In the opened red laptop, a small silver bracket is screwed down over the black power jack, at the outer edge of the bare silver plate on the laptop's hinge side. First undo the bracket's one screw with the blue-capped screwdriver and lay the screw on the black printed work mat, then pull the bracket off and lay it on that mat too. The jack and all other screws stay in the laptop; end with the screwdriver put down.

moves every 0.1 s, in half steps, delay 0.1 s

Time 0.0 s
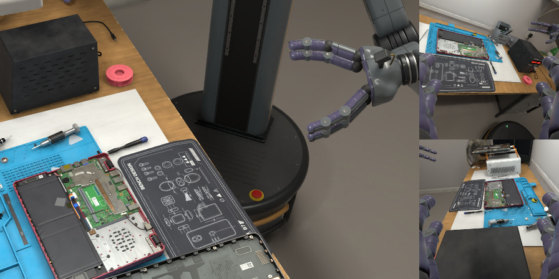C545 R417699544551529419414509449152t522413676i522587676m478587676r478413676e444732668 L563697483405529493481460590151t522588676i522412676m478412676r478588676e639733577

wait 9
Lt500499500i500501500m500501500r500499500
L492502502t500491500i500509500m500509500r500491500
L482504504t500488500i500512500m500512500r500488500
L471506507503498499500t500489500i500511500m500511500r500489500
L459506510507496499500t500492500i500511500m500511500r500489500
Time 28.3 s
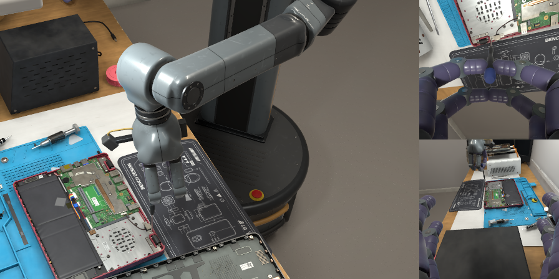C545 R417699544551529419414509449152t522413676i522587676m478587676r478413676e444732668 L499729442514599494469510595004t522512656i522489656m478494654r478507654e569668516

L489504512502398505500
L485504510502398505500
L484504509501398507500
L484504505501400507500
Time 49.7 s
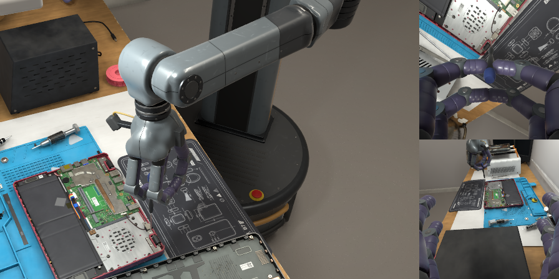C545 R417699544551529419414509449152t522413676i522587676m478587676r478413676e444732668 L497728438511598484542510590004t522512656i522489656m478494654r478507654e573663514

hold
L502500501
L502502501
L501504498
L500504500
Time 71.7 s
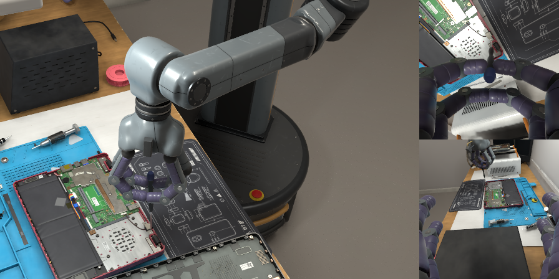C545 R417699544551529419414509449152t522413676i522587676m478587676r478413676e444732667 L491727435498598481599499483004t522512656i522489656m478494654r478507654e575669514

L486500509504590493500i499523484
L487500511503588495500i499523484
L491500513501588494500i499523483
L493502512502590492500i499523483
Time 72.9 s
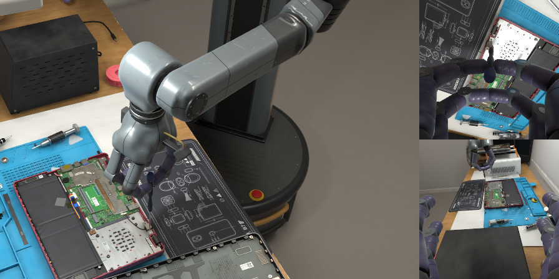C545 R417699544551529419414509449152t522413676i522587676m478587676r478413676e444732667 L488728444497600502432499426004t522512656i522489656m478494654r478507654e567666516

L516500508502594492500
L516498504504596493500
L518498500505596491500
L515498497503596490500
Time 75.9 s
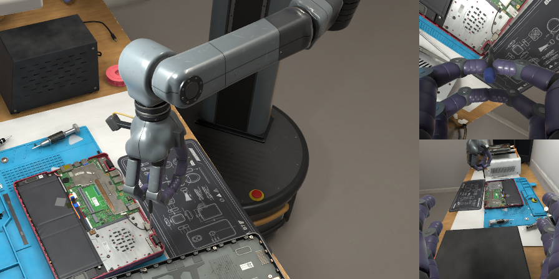C545 R417699544551529419414509449152t522413676i522587676m478587676r478413676e444732667 L497729438511598484542510590004t522512656i522489656m478494654r478507654e573664515

hold
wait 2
L503506506499458502500
L504506514497416505500
L502508517496402507500
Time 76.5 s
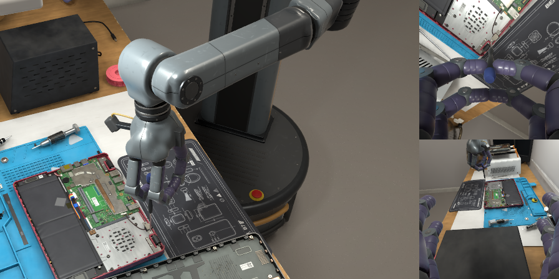C545 R417699544551529419414509449152t522413676i522587676m478587676r478413676e444732667 L497729438511598484538511592004t522512656i522489655m478494654r478507654e572664515

L501508516498398508500
L496508516498396508500
L492506514499396506500
L490506515499396506500
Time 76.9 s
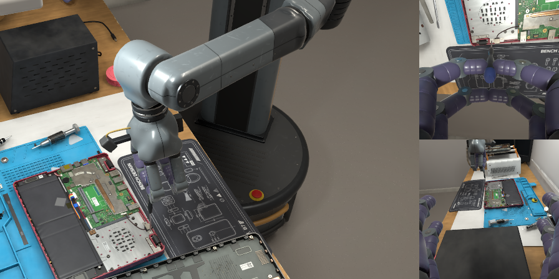C545 R417699544551529419414509449152t522413676i522587676m478587676r478413676e444732667 L497729443514599493454513588004t522512656i522489655m478494654r478507654e569664516

L487508511496398507500
L486506509496400507500
L486506506498402508500
L484506501498402508500
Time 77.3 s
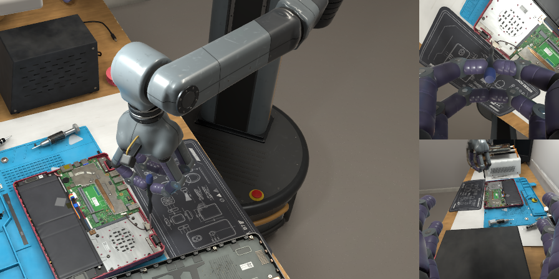C545 R417699544551529419414509449152t522413676i522587676m478587676r478413676e444732667 L494729446510600500405509529004t522512656i522489655m478494654r478507654e565665517

L486506497498402508500
L486506497498404508500
L488506493498404508500
L488506489498404508500
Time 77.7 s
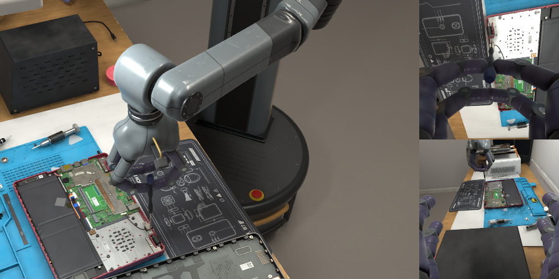C545 R417699544551529419414509449152t522413676i522587676m478587676r478413676e444732667 L490729446502600503410503457004t522512656i522489655m478494654r478507654e565666517

L490504488498406508500
L491504486497406510500
L495504484497404510500
L500504482498404508500
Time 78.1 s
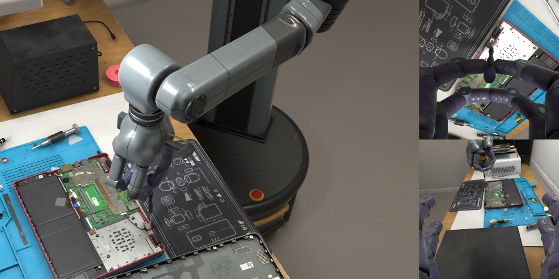C545 R417699544551529419414509449152t522413676i522587676m478587676r478413676e444732667 L487729443495600499462497408004t522512656i522489655m478494654r478507654e568667516

L502504483498406508500e517516498
L502504483497406510500e518518496
L506504485497406510500e521508495
L510504485498408508500e517504498
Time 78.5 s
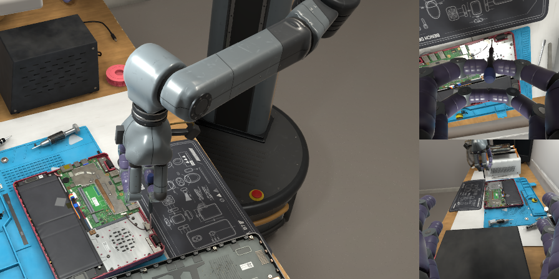C545 R417699544551529419414509449152t522413676i522587676m478587676r478413676e444732667 L487729439492599491534495406004t522512656i522489655m478494654r478507654e571669515

L512504486498410508500
L513504489498408508500
L515504492496408507500
L516504495496410507500e509512500
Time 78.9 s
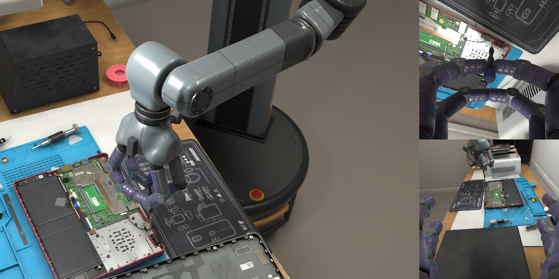C545 R417699544551529419414509449152t522413676i522587676m478587676r478413676e444732667 L489729436494599484587497451004t522512656i522489655m478494654r478507654e574669515

L515506497496410507500e502528505
L516506499498408508500e494530506
L517506502498406508500e494516503
L514506503497416505500e494506503
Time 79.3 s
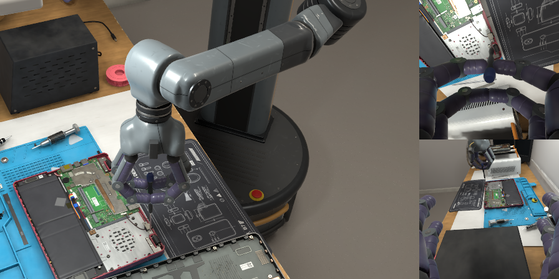C545 R417699544551529419414509449152t522413676i522587676m478587676r478413676e444732667 L493729436501598481598503518004t522512656i522489655m478494654r478507654e574673515

L508506502496452503500
hold
hold
L503498499
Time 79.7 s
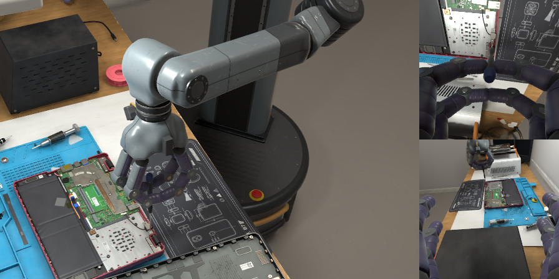C545 R417699544551529419414509449152t522413676i522587676m478587676r478413676e444732667 L495728436505598480584507554004t522512656i522489655m478494654r478507654e574674515

L501492498501506498500
L493490496502540496500
L486492497501576494500e507482495
L486496497502590492500e512470495
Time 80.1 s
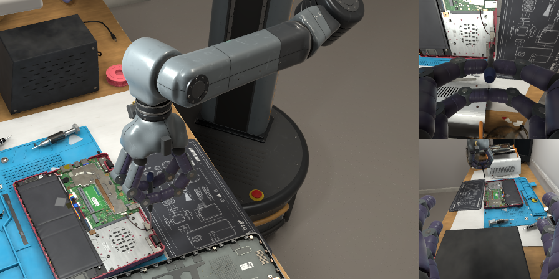C545 R417699544551529419414509449152t522413676i522587676m478587676r478413676e444732667 L494727436504598480591505542004t522512656i522489656m478494654r478507654e574673515

L487500500504592493500e505478496
L486500501504590493500e501486498
L486500504504590493500
L487500507504590493500
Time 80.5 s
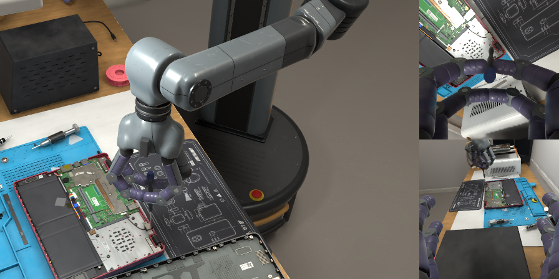C545 R417699544551529419414509449152t522413676i522587676m478587676r478413676e444732667 L490727436497598482596499474004t522512656i522489656m478494654r478507654e575668514

L488502510503590495500
L489502512503590495500
L493502512502590492500
L494500515502590492500
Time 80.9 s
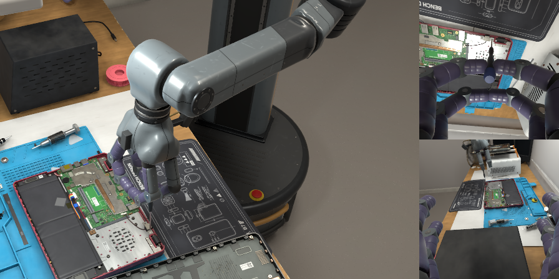C545 R417699544551529419414509449152t522413676i522587676m478587676r478413676e444732667 L487727438491599489556496417004t522512656i522489656m478494654r478507654e573668515

L496500516502592492500
L499502515502594492500
L503502515504594493500
L506500514504592493500
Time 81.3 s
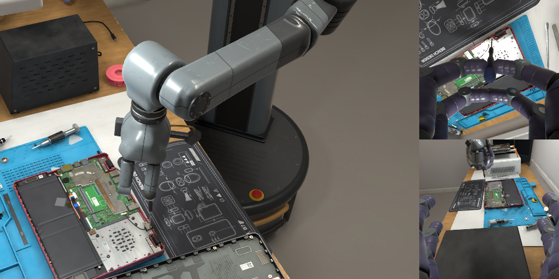C545 R417699544551529419414509449152t522413676i522587676m478587676r478413676e444732667 L487728442492600497488496401004t522512656i522489656m478494654r478507654e569667516

L509498514502592492500
L511500513502594492500
L512500511502594492500
L514500508503594490500
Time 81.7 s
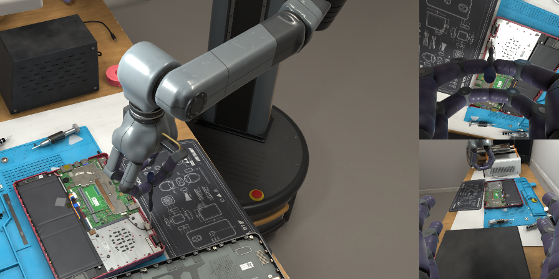C545 R417699544551529419414509449152t522413676i522587676m478587676r478413676e444732667 L489728445498600503425500434004t522512656i522489656m478494654r478507654e566665517

L516500504503594490500
L517498502504596493500
L518498500504598493500
L518498496503598490500
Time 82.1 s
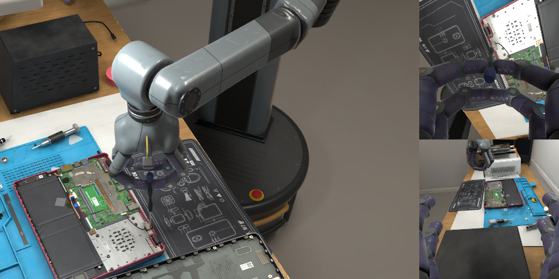C545 R417699544551529419414509449152t522413676i522587676m478587676r478413676e444732667 L492728446507600503400507502004t522512656i522489656m478494654r478507654e565664517

L515498492503598490500
L512498490504598493500
L511498488504600493500
L510498485503602490500
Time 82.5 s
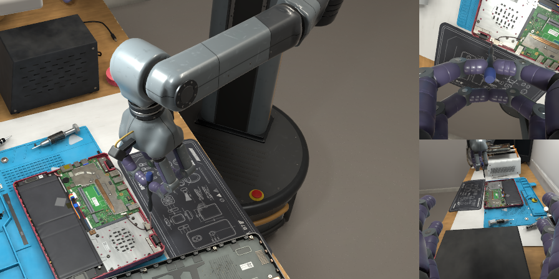C545 R417699544551529419414509449152t522413676i522587676m478587676r478413676e444732667 L496728444514599497431512571004t522512656i522489656m478494654r478507654e567663516

L507498483503602490500
L502498483504602493500
L499498484504600493500
L499498486504584493500
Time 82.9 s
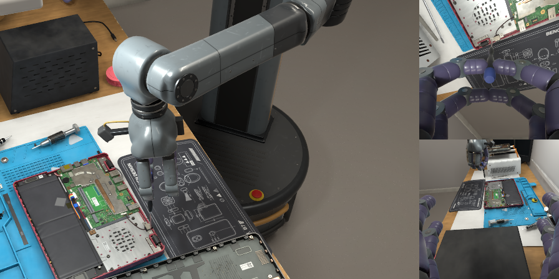C545 R417699544551529419414509449152t522413676i522587676m478587676r478413676e444732667 L497727441515598489493513599004t522512656i522489656m478494654r478507654e571662515

L498502492502546496500
L499504497
L500504500
L502502501500500500500
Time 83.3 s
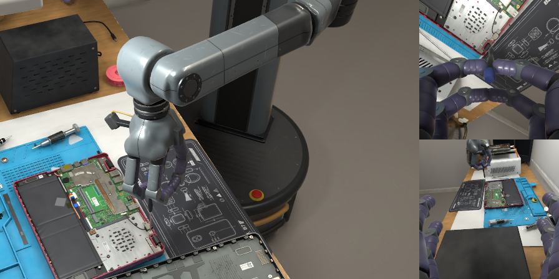C545 R417699544551529419414509449152t522413676i522587676m478587676r478413676e444732667 L497728438511598484542510590004t522512656i522489656m478494654r478507654e572662515

hold
hold
L500500500
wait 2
L500502500
hold
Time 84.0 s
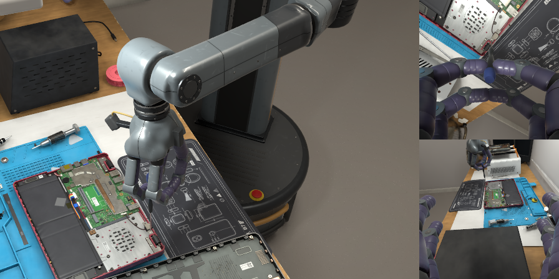C545 R417699544551529419414509449152t522413676i522587676m478587676r478413676e444732667 L497728438511598484542510590004t522512656i522489656m478494654r478507654e573662515

L500504500
hold
L502504501
L503506499
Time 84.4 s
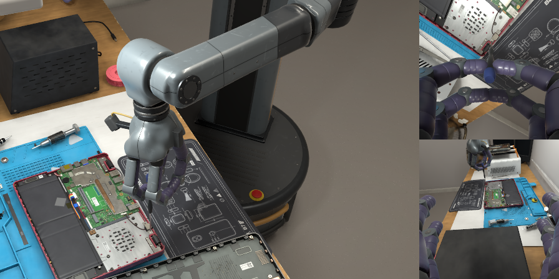C545 R417699544551529419414509449152t522413676i522587676m478587676r478413676e444732667 L497729438511598484542510590004t522512656i522489656m478494654r478507654e572662515

hold
hold
L502506505498458504500
L504506514497416505500
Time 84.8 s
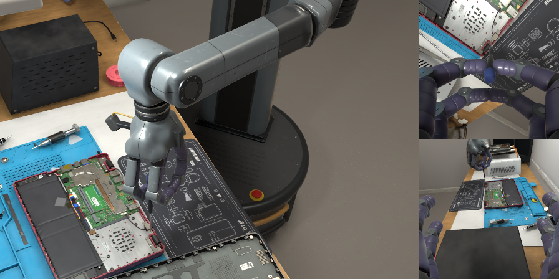C545 R417699544551529419414509449152t522413676i522587676m478587676r478413676e444732667 L497729438511598484542510590004t522512656i522489655m478494654r478507654e573662515

L502508517496402507500
L498508517496398507500
L496508516498396508500
L494508515498396508500
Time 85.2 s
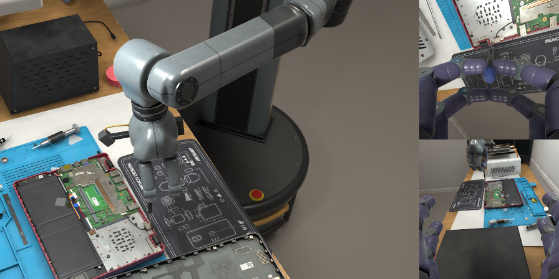C545 R417699544551529419414509449152t522413676i522587676m478587676r478413676e444732667 L497729442514599490473513595004t522512656i522489655m478494654r478507654e569663516

L491506513496398507500
L487506511496400507500
L485506508498400508500
L484506505498400508500
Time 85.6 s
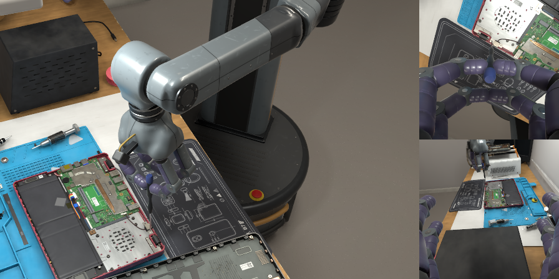C545 R417699544551529419414509449152t522413676i522587676m478587676r478413676e444732667 L495729445512599499413511547004t522512656i522489655m478494654r478507654e566664517

L485506503498400508500
L485506499498402508500
L485506494498404508500e499514502
L486506492498406508500
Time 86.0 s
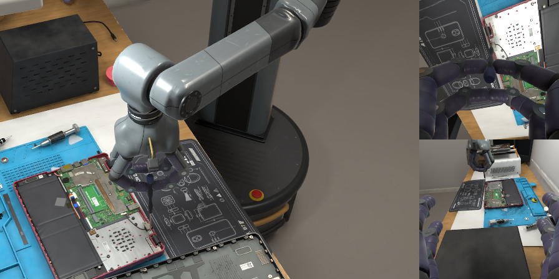C545 R417699544551529419414509449152t522413676i522587676m478587676r478413676e444732667 L491729446504600503404505473004t522512656i522489655m478494654r478507654e565664517

L490506490498406508500
L491506486498404508500
L492504485498404508500
L494504486498406508500
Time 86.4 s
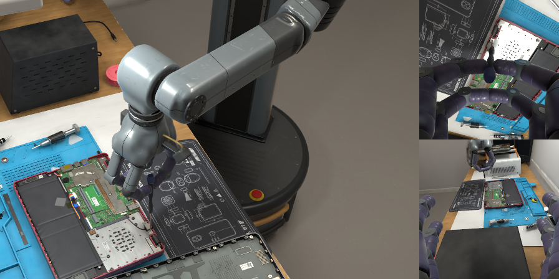C545 R417699544551529419414509449152t522413676i522587676m478587676r478413676e444732667 L488729444496600501446499416004t522512656i522489655m478494654r478507654e566666517

L498504483495406509500
L502504483495404509500
L504504484497406510500
L506504485498408508500
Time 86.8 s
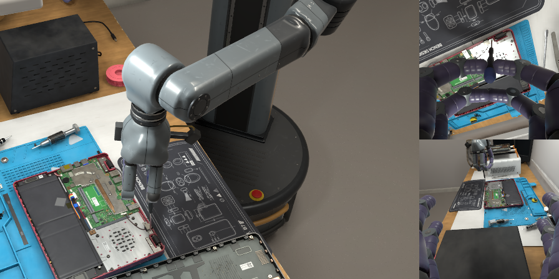C545 R417699544551529419414509449152t522413676i522587676m478587676r478413676e444732667 L487729440492599493516495401004t522512656i522489655m478494654r478507654e571668515

L508504486498408508500
L509504487497408510500
L515504490497410510500
L516504491496410507500
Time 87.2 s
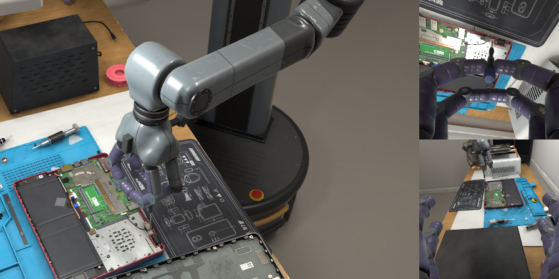C545 R417699544551529419414509449152t522413676i522587676m478587676r478413676e444732667 L488729437493599486577496436004t522512656i522489655m478494654r478507654e574668515

L514504494496408507500
L515506497496408507500e500512500
L516506499498408508500e493536505
L517506502498404508500e488544510
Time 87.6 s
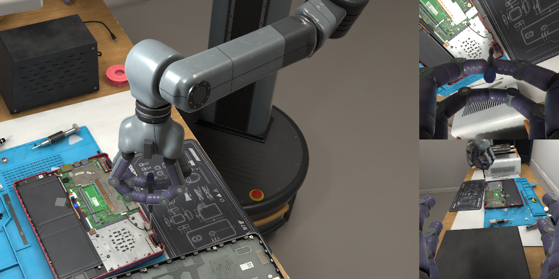C545 R417699544551529419414509449152t522413676i522587676m478587676r478413676e444732667 L492728436499598481600501501004t522512656i522489655m478494654r478507654e575669514

L514506503496416507500e490530506
L508506502496456503500
L503506499498488499500
hold
